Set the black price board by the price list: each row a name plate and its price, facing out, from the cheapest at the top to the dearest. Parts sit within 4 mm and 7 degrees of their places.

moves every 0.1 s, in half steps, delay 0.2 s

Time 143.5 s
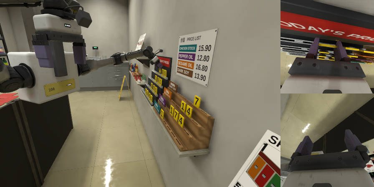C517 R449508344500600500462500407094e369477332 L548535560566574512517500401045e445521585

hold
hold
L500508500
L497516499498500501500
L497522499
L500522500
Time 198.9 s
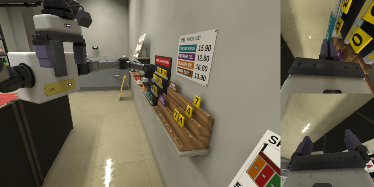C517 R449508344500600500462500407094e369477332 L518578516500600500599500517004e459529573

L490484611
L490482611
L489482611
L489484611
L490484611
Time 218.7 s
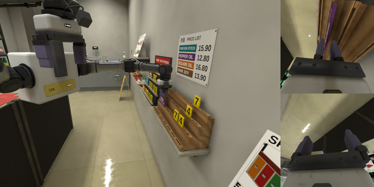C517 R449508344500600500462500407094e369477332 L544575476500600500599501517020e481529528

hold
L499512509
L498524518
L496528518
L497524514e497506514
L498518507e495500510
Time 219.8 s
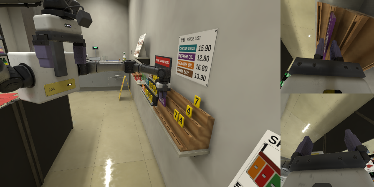C517 R449508344500600500462500408094e369477332 L543581480500600500599500517020e480532532

hold
hold
hold
hold
L500500500500500500497
hold
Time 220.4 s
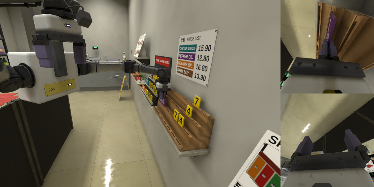C517 R449508344500600500462500407094e369477332 L543581480500600500599500517005e480532532

L500498500
L500492500500500500508
L500482500
L502474499
L502470499
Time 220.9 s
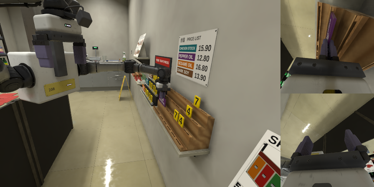C517 R449508344500600500462500407094e369477332 L543580480500600500599500517004e480531532

L500480500
hold
hold
hold
hold
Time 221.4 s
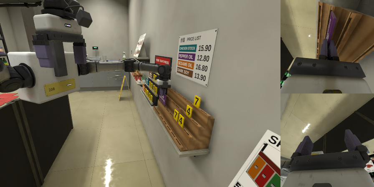C517 R449508344500600500462500407094e369477332 L543576480500600500599500517004e480529532

hold
L487486499
L469474497
L446472503
L430476518
L438474551500500500500
L459468584499500498500e464484586
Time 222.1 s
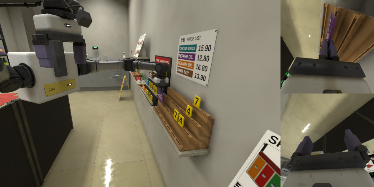C517 R449508344500600500462500407094e369477332 L534571480500600500599500517004e477527542

L479466602501500497500e458486586
L489466607500500496500e457488578
L497466606500498496500
L499466605502500495500
L499464605502500493500
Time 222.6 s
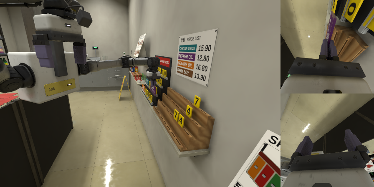C517 R449509344500600500462500408094e369477332 L526563504504600500599497517004e466524563

L499466605502500493500
L499468605502500493500
L501466604502500493500
L501466604502500495500
L499466605502500495500
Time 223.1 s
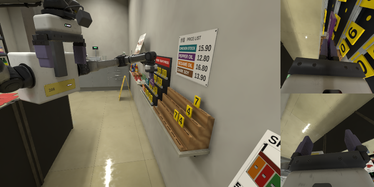C517 R449508344500600500462500407094e369477332 L526553532510600501598490517004e454525578

L498466603502500493500
L499466605502498493500e466494528
L501466604502498493500
L501464604502500493500
L498466603502500493500
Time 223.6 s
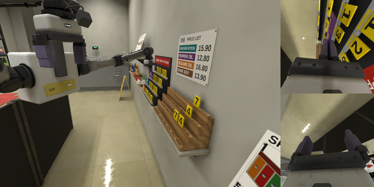C517 R449508344500600500462500407094e369477332 L526544561515599502597484517004e445524586

L498466603502500493500
L499466605502500495500
L503464604502500495500
L516468599
L531472589
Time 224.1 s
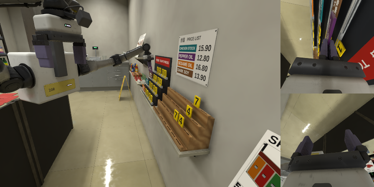C517 R449508344500600500462500407094e369477332 L525535589521598503596479517004e442524588

L547484557
L555500526
L541514506
L519520499
L504516500
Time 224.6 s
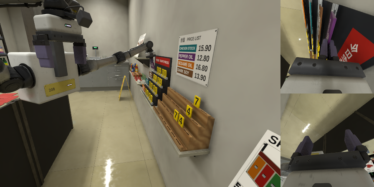C517 R449508344500600500462500408094e369477332 L535531606522598503596478517004e455516576

hold
hold
hold
hold
hold
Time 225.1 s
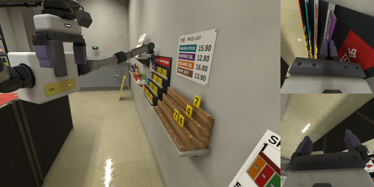C517 R449508344500600500462500407094e369477332 L536533606522597504596478517004e455517576

hold
L501506497
L501514497
L500518500
L501514502499500498500
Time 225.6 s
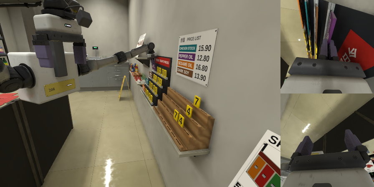C517 R449508344500600500462500407094e369477332 L536534605522597504596478517004e454518577

L507508502502500493500e488502513
L511508500503500486500
L516506503502500478500
L518506504503500475505
L516510503504500477500
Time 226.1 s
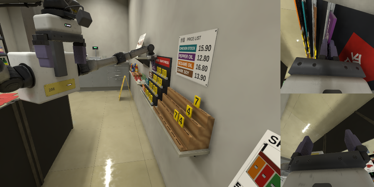C517 R449508344500600500462500407094e369477332 L538537606529596505594471516006e450520581

L513510501503500484500
L509506501503500490500
L506504500502500495490
L504504500
hold
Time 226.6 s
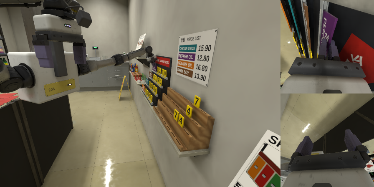C517 R449508344500600500462500407094e369477332 L540539606541591507590459516009e446523585

L504504500501500497500
hold
hold
L504504500501500497510
L504504500501500497509
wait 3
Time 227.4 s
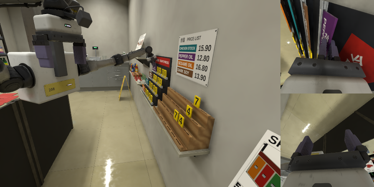C517 R449508344500600500462500408094e369477332 L541540606541591507590458515018e446523585

hold
hold
hold
L491480499
L480462497
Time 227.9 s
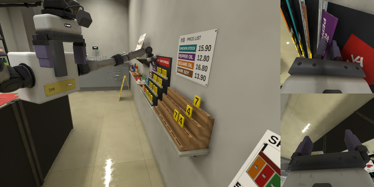C517 R449508344500600500462500407094e369477332 L541540606542591507589458515018e446523585

L457454493
L432456489500500500540
L409466485500500500540
L397480481498500501540
L397484481498500501540
